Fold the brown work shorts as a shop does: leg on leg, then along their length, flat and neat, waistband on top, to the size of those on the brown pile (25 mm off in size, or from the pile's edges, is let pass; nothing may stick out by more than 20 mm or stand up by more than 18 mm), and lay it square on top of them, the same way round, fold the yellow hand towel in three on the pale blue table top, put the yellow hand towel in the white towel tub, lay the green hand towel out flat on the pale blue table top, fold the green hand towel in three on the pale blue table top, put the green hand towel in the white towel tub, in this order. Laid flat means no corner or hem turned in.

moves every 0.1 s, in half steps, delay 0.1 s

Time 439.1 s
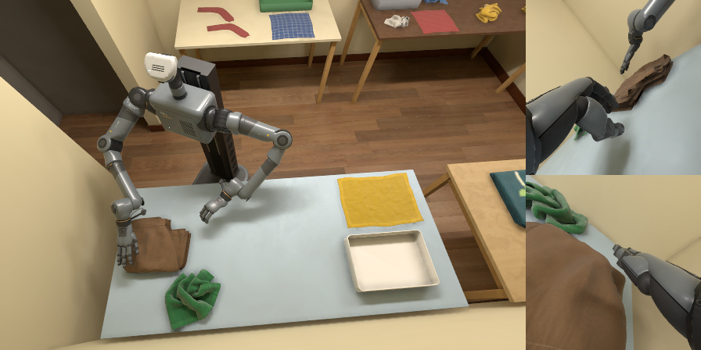C562 R343811321500598482503482402028t558603574i533642597m506653601r478641601e304762435 L426815357457579457556561556031t517477624i526429625m506429625r485429621e524745429

R492444570508500500500r500499500
R491450576506500499500r499505494
R493460576506500499500e454476547
R493468566506500499500e462476540
R495480548e475484529
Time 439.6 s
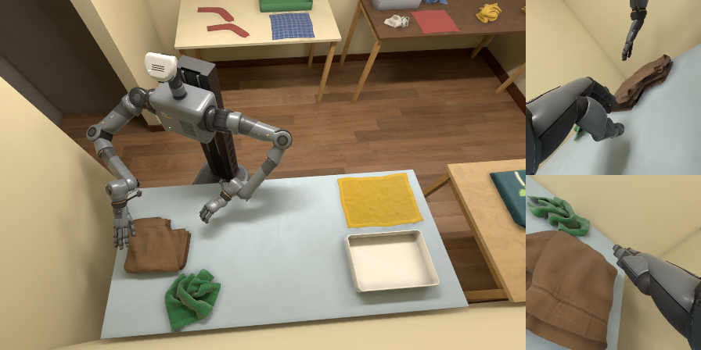C562 R340798340500599487502487401028t558603574i533643596m506653601r478642600e291756447 L426814357457579457556561556031t517477624i526429625m506429625r485429621e524745429

R497490530504500501500r500499500
hold
R500500502r500503496
hold
hold
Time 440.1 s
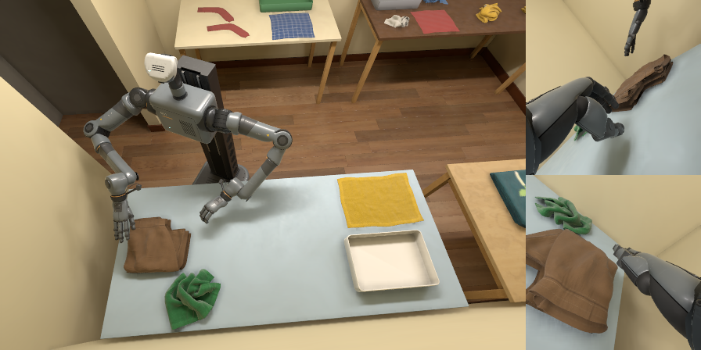C562 R340797344500599489502489401028t558603574i533643596m506653601r479640602e289755450 L426814357457579457556561556031t517477624i526429625m506429625r485429621e524745429

R505502495498500500500
R512506491496500499500
R524512485494498499500
R536518478492498500500
R546528472490500500500
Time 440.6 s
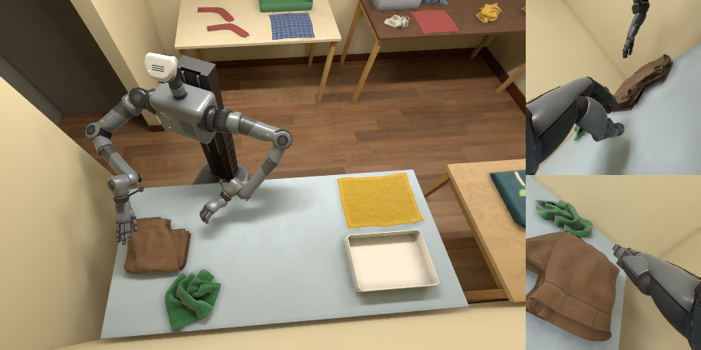C562 R345799341500599485503485401028t558603574i533643596m506653601r478641601e292758447 L426814357457579457556561556031t517477624i526429625m506429625r485429621e524745429

R552536469488500499500
R552540469488498499500
R552542471486498499500
R547544474486498499500
R546548480486498499500e539538491
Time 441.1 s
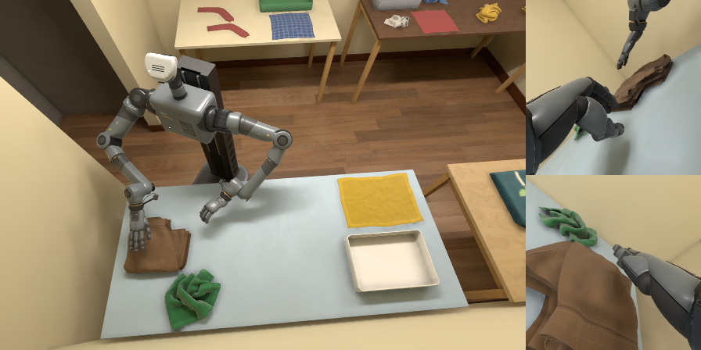C562 R359810332501597474504474404028t558603574i533643596m506653601r478641601e303769441 L426814357457579457556561556031t517477624i526429625m506429625r485429621e524745429

R545552482488498499500e541536493
R545554484488500499500e546540496
R540560487488500499500e547542501
R533562491490500500500
R515556495
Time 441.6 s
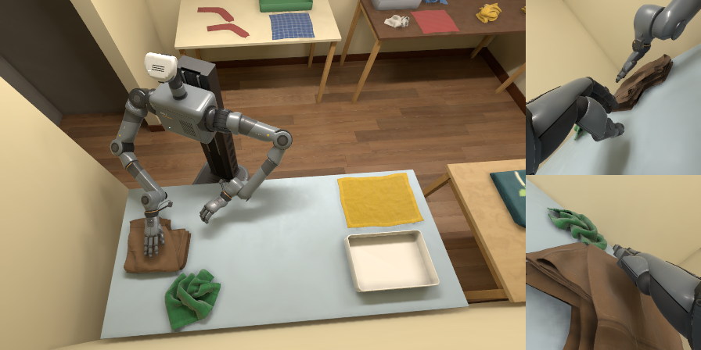C562 R370825328502593464505464407028t558603574i533643596m506653601r478641601e316780440 L426814357457579457556561556031t517477624i526429625m506429625r485429621e524745429

R500546498496500499500
R494532499
R494520501
R496510501r500503496
Rr500500499
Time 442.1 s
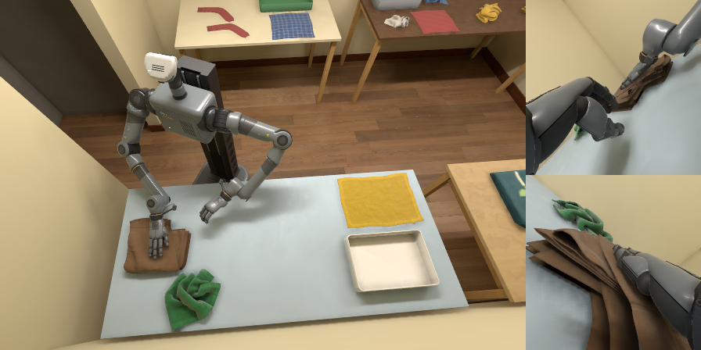C562 R370833327502593462505462408028t558603574i533643596m506653601r478642600e319784442 L426814357457579457556561556031t517477624i526429625m506429625r485429621e524745429

Rr500504494
Rr500501497
R498500500r499505492
Rr500502496
Rr500502495
R499500498r500502494
Rr499504490
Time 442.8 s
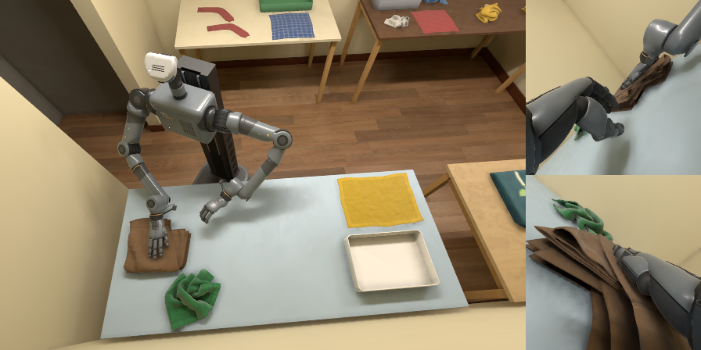C562 R370833327502593462505462408028t558603574i533643596m506653601r478644596e319783442 L426814357457579457556561556031t517477624i526429625m506429625r485429621e524745429

Rr500504493
Rr500504497
Rr500498506
R498500501
R494500501
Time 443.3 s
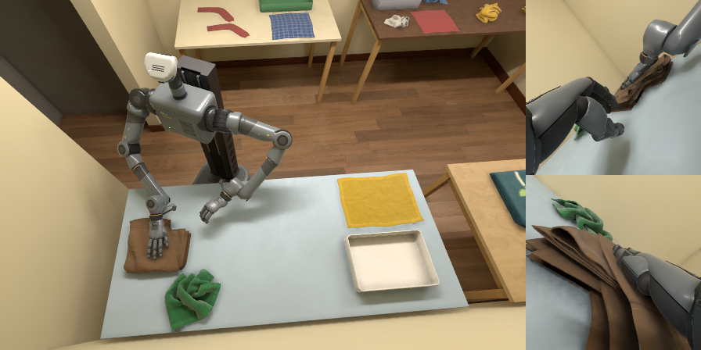C562 R370833327502593462504462407028t558603574i533643596m506653601r478646594e319783442 L426814357457579457556561556031t517477624i526429625m506429625r485429621e524745429

R486500499r500498503
R478500499
R469500499
R463502500r500499501
R459502499
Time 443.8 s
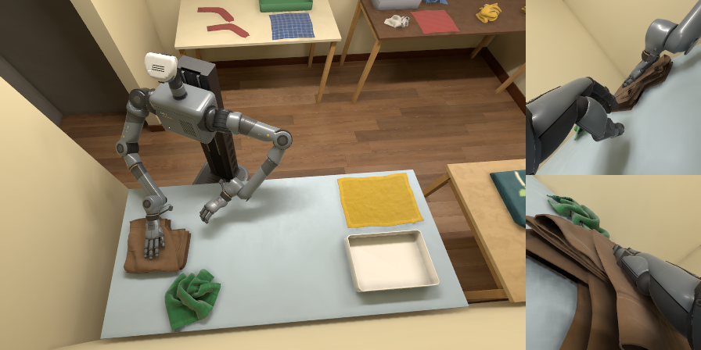C562 R363833327502593462505462408028t558603574i533643596m506653601r478645597e316783444 L426814357457579457556561556031t517477624i526429625m506429625r485429621e524745429

R459502501r500499501e476488505
R457502500
R457500500m500499501
R457500500
R456502502502502500500
